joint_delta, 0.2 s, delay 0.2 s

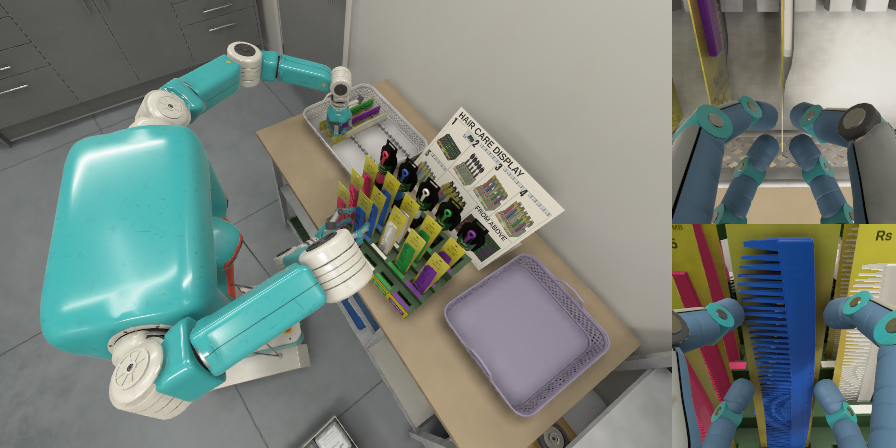R joints 109 7 -130 116 2 -93 -72, 453 28 198, 90 42 -13, 20 -67 -72, 62, tips 0 -38 123, 38 0 123, 0 37 122, -37 0 123. L joints 53 64 -61 68 -96 76 -11, 514 476 68, 0 -1 -100, 91 -42 1, 15, tips 0 14 123, 14 0 123, 0 -14 123, -14 0 123. Torso joints 508. Base. Camera 276 -353 981, 14 44 -89, 97 -23 4

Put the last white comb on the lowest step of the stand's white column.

R486492493487493498502485t500521494i467500487m500470489r531500488 L492497498502496490503499i500500500m500500500r500500500 B500500500
